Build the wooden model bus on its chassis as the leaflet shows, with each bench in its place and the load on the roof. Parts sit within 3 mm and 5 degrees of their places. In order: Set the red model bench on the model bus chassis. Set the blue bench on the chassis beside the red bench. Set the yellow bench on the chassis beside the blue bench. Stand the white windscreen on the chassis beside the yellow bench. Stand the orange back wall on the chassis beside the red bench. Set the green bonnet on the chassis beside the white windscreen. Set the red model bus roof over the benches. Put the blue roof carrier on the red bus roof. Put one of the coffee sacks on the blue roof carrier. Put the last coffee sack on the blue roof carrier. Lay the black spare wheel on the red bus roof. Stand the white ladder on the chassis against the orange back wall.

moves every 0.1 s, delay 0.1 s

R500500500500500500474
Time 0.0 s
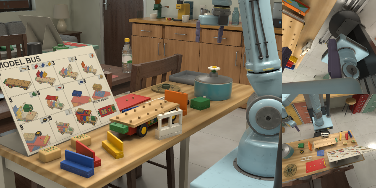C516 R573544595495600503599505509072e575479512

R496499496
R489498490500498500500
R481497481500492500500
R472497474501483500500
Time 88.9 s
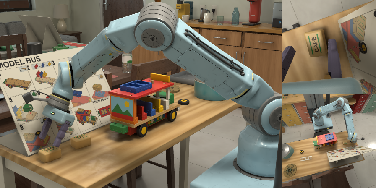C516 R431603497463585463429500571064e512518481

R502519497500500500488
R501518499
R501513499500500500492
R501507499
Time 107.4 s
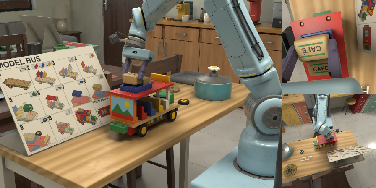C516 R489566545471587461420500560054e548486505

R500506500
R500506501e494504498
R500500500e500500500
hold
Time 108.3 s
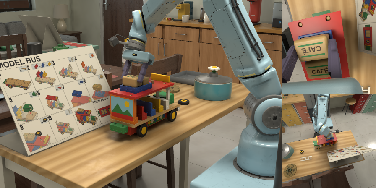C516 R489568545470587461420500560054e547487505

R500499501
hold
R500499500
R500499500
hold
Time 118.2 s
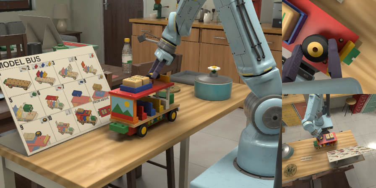C516 R510569570451587493486500599046e555483506

R499502501
R498504501
R498505500
R500505500
R500506500
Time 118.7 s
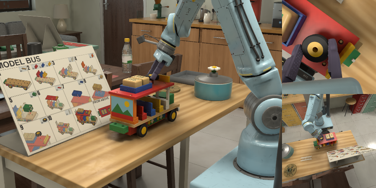C516 R510571570450587493486500599046e554484507

R500506500
R500506500
R500506500
R500506500
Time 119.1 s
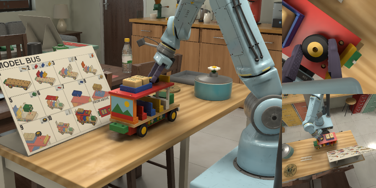C516 R510573570450587493486500599046e552485508

R500505500
R500504500
R500500500
hold
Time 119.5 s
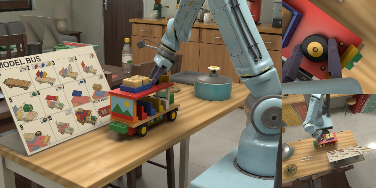C516 R510575570450586493486500599046e551485508

hold
hold
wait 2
R500500500500500500511
hold
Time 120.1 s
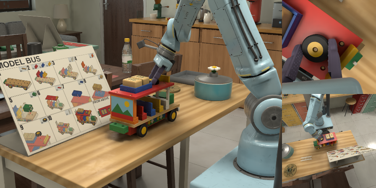C516 R510575570450587493486500599046e552485508

hold
hold
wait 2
R500499501
R500497502
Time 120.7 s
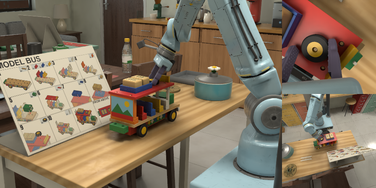C516 R510575571450587493486500599057e552485508

R500490502
R501482502501498500509
R505483502504491500500
R508489503508483501500
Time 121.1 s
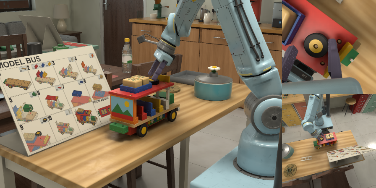C516 R511569571451587493480497598066e556483508

R512493505511477501500
R514494507512473501500
R515496509513471502500
R514498509512471502500
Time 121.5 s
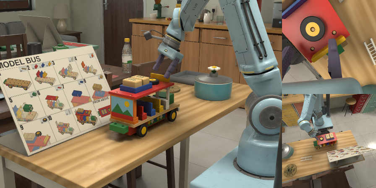C516 R516566574452587489445480581066e561482511

R514500510512471502500
R513501511513471502500
R512502511513471503500
R511502511512471503500
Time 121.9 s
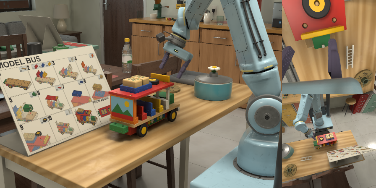C516 R521566578454588486420466550066e563482516

R511503513512471503500
R510504514512471504500
R509505513511471505500
R509506514512470505500
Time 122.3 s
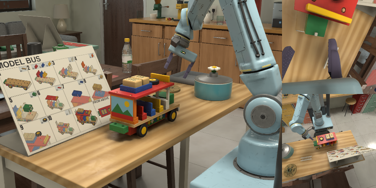C516 R526568585456588481411455499066e563484524

R508506515512471505500
R506507515512471505500e495507518
R505508515511471505500
R504508516511470505500
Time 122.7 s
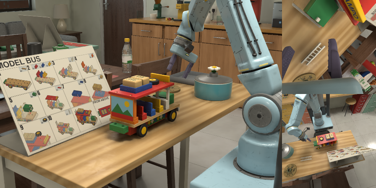C516 R529571590458588478422452459066e562486530

R505509517511470506500
R503510517510471507500
R502511518510471507500
R501511518511471507500
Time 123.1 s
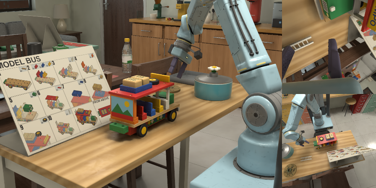C516 R530575598460588473454455423066e562490539

R500512518510472507500
R499514519510472508500
R498516520510471508500
R498516520510471508500
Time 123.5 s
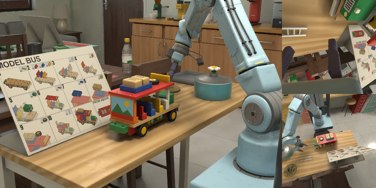C516 R530581607463588469503468405066e563497552

R497518520509472509500e500519525
R497520521509472509500
R495523522509472509500
R495527523509471509500
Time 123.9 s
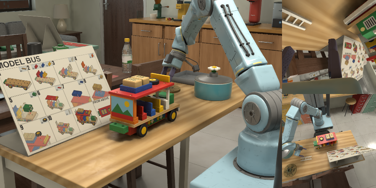C516 R528590616465587465547484413066e564506564

R496531522508473509500
R497533521507477509500
R499529516504486506500
R500523511502494502500
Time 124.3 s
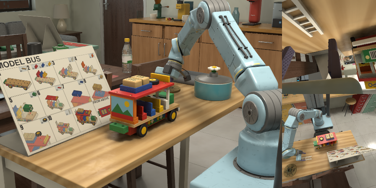C516 R527604625466586462574499432066e565519576

R501512505
hold
hold
hold
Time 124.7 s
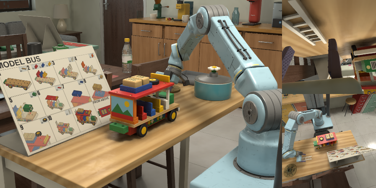C516 R528607626467587463574500433066e565521578

R495505503
R491510506501500500488
R493515505
R497514502500500500482
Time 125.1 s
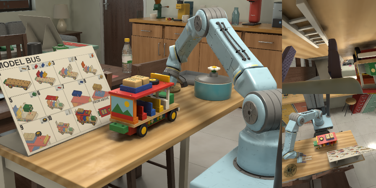C516 R525611628467587463574500433054e563525579

R498510502
R497503502
hold
R500500500
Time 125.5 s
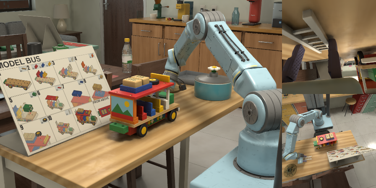C516 R524613629467587463574500433045e563527580

R500501500500500500460
R500500500500500500460
R500500500500500500460
hold
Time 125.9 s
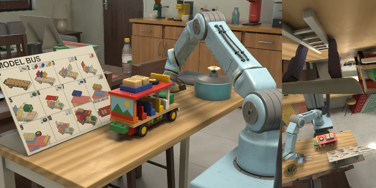C516 R524613629467587463574500433039e563527580

hold
hold
R500491500
R498482498
